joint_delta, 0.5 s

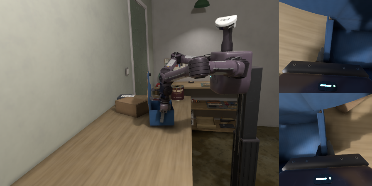R joints 101 26 -113 100 -68 -3 -15, 500 -95 54, 16 0 -99, -3 -100 0, 10. L joints 99 36 -111 101 -69 -4 -27, 506 139 54, 15 -1 -99, -3 -100 0, 10. Torso joints 940. Base. Camera 545 1281 519, 8 -97 -23, -100 -7 -5

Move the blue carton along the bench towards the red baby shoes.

R474391524424485506545497 L506596484511512498413497
